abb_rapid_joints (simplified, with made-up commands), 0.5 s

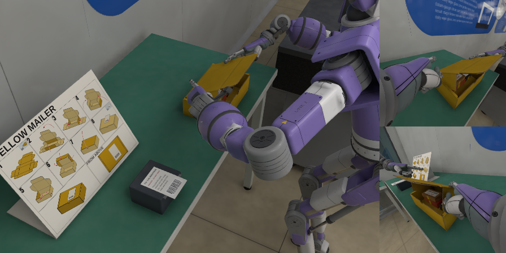R joints 25 37 -5 111 85 -65 1, 412 -129 890, -24 67 -70, 90 42 10, 0, tips 26 84 85, 27 144 96, 5 40 64, -10 38 59. L joints 79 74 -75 113 113 -27 -1, 443 159 935, -17 -60 -78, -91 40 -11, 0, tips 26 -84 87, 26 -146 94, 5 -40 64, -10 -38 59. Torso joints 442. Base. Camera 24 1116 1821, 33 -64 -69, -89 -46 -1
T_ROB_R: MoveAbsJ [25.1,37.0,-4.8,111.5,84.6,-64.9,0.6], v10, fine, tool0;
T_ROB_R: g_MoveTo 0.0;
T_ROB_R: Set_thumb [26.0,84.5,85.5];
T_ROB_R: Set_index [27.4,143.7,95.8];
T_ROB_R: Set_middle [5.4,40.4,63.5];
T_ROB_R: Set_ring [-10.4,37.9,59.0];
T_ROB_L: MoveAbsJ [78.9,74.1,-75.4,113.2,113.3,-26.6,-1.0], v10, fine, tool0;
T_ROB_L: g_MoveTo 0.0;
T_ROB_L: Set_thumb [25.9,-84.0,86.8];
T_ROB_L: Set_index [26.5,-145.9,94.1];
T_ROB_L: Set_middle [5.1,-40.3,63.7];
T_ROB_L: Set_ring [-10.3,-37.8,58.9];
Set_torso [441.9];
Set_base [0.0,0.0,0.0];

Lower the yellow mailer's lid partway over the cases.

T_ROB_R: MoveAbsJ [25.0,36.9,-5.0,111.2,84.3,-65.0,0.6], v10, fine, tool0;
T_ROB_R: Set_thumb [27.9,77.0,87.0];
T_ROB_R: Set_index [22.0,139.9,100.9];
T_ROB_R: Set_middle [5.4,40.4,63.4];
T_ROB_R: Set_ring [-10.4,38.0,59.0];
T_ROB_L: MoveAbsJ [80.4,75.1,-74.8,113.1,111.9,-28.0,0.2], v40, fine, tool0;
T_ROB_L: g_MoveTo 0.4;
T_ROB_L: Set_thumb [26.0,-84.3,86.7];
T_ROB_L: Set_index [26.5,-145.7,94.4];
T_ROB_L: Set_middle [5.1,-39.7,64.2];
T_ROB_L: Set_ring [-9.8,-37.3,58.9];
Set_base [-0.1,-0.1,0.0];
